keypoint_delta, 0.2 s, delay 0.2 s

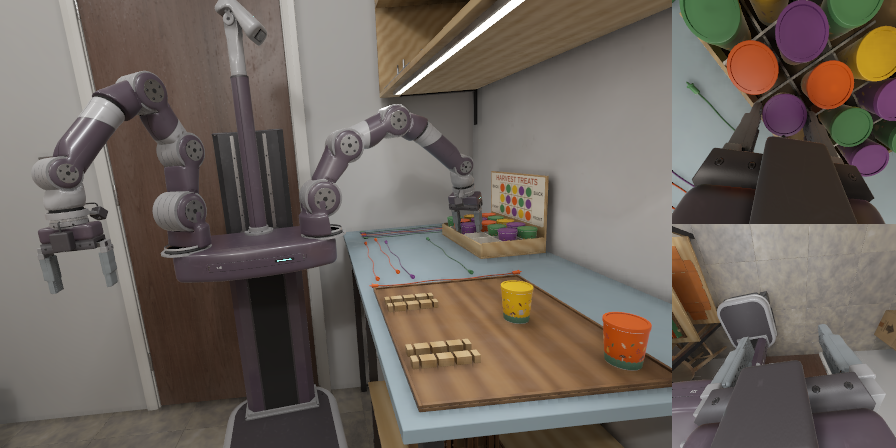R -541 217 677, 0 100 0, -99 0 -17, 94. L 432 279 1159, 18 96 21, 75 0 -66, 60. Base. Camera 347, -2 20 98, 100 8 0

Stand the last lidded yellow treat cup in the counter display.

R500500500500500500500500500 L489473486 B500500500
